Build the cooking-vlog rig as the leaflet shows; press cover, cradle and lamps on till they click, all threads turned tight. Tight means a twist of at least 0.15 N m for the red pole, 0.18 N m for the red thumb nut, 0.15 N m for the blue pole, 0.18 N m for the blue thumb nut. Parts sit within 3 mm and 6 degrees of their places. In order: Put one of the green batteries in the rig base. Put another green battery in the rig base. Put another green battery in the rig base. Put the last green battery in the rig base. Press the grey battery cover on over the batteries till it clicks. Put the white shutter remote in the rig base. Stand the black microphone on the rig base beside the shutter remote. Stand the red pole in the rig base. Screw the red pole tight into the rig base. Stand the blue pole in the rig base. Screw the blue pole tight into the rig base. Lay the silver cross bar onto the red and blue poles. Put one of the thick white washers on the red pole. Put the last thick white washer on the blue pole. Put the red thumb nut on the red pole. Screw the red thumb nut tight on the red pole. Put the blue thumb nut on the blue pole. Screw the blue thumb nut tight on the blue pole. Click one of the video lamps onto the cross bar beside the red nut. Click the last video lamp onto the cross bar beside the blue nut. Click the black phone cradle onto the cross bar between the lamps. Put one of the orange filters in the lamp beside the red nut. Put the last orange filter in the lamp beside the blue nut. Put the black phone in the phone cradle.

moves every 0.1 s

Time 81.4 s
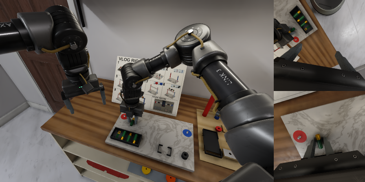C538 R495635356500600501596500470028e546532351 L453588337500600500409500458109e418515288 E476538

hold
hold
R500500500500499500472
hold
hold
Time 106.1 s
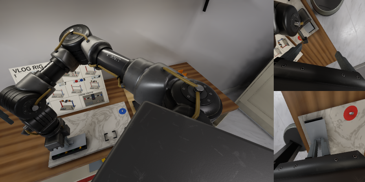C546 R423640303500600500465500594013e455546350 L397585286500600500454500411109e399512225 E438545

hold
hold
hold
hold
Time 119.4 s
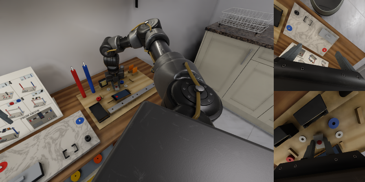C546 R465646403501600500593500538029e516550383 L397584286500600500454500411109e399511225 E438545

R482479469e494487499
R476481457e489491498
R474483454500501500500e487491498
R474486451500506500500e483492497
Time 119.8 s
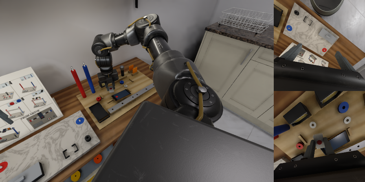C546 R458639390501600500593499537029e513546383 L397584286500600500454500411109e399512225 E438545

R475487449500512501500
R478491447499520500500
R480493446499526500500e475493494
R480496445499531500500e469491491
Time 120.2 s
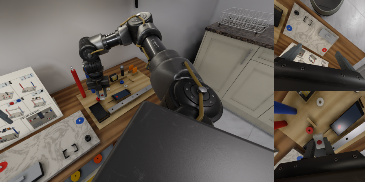C546 R449635370500600500599500515029e504544381 L397584286500600500454500411109e399511225 E438545

R481496446500532500500e468491490
R482497446499532500500
R482496445499531500500e463495485
R482497445499531500500e459492481
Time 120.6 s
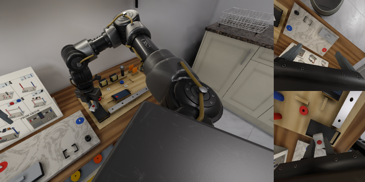C546 R442634349500600500597500474029e491541376 L397584286500600500454500411109e399511225 E438545

R481498446499531500500e459492479
R482501446499530500500
R482504445499527500500
R483508446500520500500
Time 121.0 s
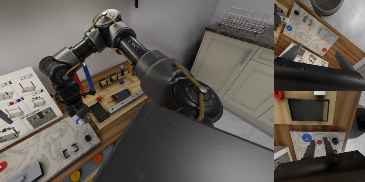C546 R435634329500600499580500440029e475540368 L397584286500600500454500411109e399511225 E438545

R483512446500513500500
R483515447500509500500
R484516450500508500500e461514464
R487515457500507500500e468512468
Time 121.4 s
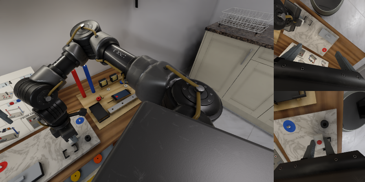C546 R429639308500600500570500428029e459546355 L397584286500600500454500411109e399511225 E438545

R491511468500505500500e477508475
R495507481500503500500
hold
hold
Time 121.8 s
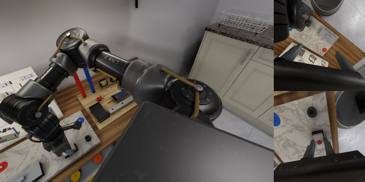C546 R426642299500600500566500425029e453548348 L397584286500600500454500411109e399511225 E438545

hold
R500499500
hold
hold
R500499500
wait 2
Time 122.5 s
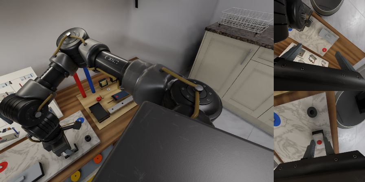C546 R426642299500600500566500425029e453548348 L397584286500600500454500411109e399511225 E438545

hold
R500501500
R500503500
R500504500
R500505500
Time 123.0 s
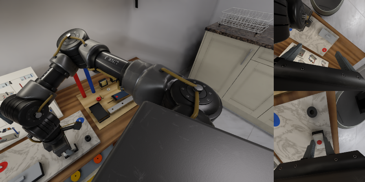C546 R426643299500600500566500425029e453549348 L397584286500600500454500411109e399511225 E438545

R500505500
R500505500
R500505500
R500505500
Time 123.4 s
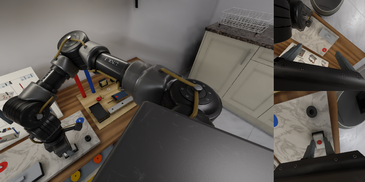C546 R426645300500600500566500425029e452550348 L397584286500600500454500411109e399511225 E438545

R500504500
hold
hold
R500500500500500500510
R500500500500500500506
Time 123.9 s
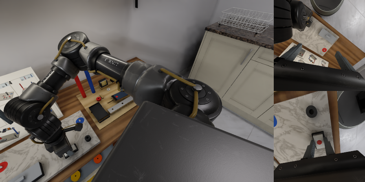C546 R426646300500600500566500425030e452551348 L397584286500600500454500411109e399511225 E438545

hold
hold
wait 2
R501490500
R502481504500501500500
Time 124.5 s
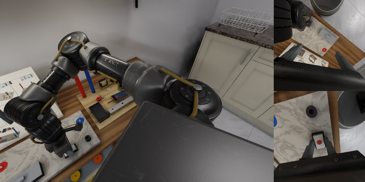C546 R426645300500600500566500425035e453551348 L397584286500600500454500411109e399511225 E438545

R509479520500505500500
R517485538500509500511
R522489551500512500500
R523490554500512500500e543490538
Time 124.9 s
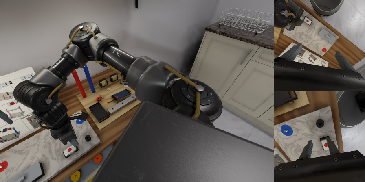C546 R431639311500600500558500419046e462546358 L397584286500600500454500411109e399511225 E438545

R523491555500513500500e546490536
R523490554500513500500e548490533
R522490553500513500500
R523490554500512500500e547488524
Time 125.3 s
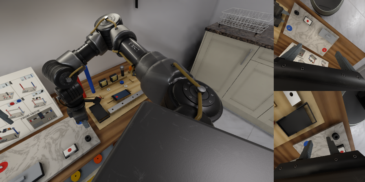C546 R440635332499600500544500410046e480543371 L397585286500600500454500411109e399512225 E438545

R521491556500513500500e546485520
R519491556501514500500e544487517
R517492556501516501500e542495514
R515492556501518501500e539499512
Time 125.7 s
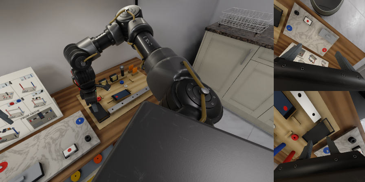C546 R447632353499600500527500404046e497538378 L397584286500600500454500411109e399512225 E438545

R514493558500519501500e537499510
R512493558500519502500
R512493558500519502500
R512493557500519502500
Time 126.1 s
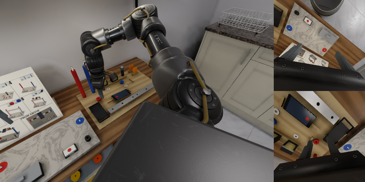C546 R452629375497600500502500400046e511539382 L397584286500600500454500411109e399511225 E438545

R514492557500519501500
R515493556500519501500
R515493552500519500500
R516493548500520499500e504497500
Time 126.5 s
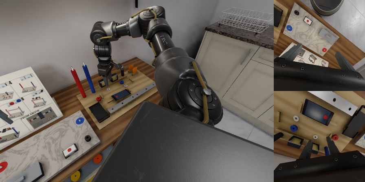C546 R457626397495600500477499403046e517540383 L397584286500600500454500411109e399511225 E438545

R517492546500520499500
R519491546500521499500
R520492545500521498500
R520492545500521498500
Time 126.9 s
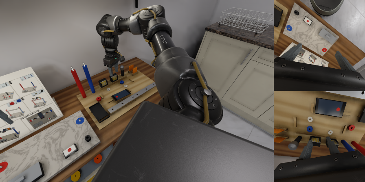C546 R464623415497600500451499413046e516539383 L397584286500600500454500411109e399511225 E438545

R519492545500520498500
R520492544500520498500
R517493539500518498500
R515494532500515498500e456510490
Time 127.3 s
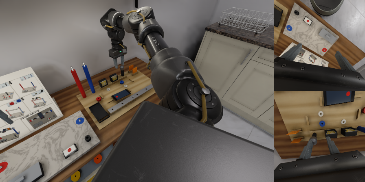C546 R472620431499600499430499429046e505541381 L397584286500600500454500411109e399511225 E438545

R508496520501509499500e468510492
R503497510501504500500e486504496
Re498500498
R501499500
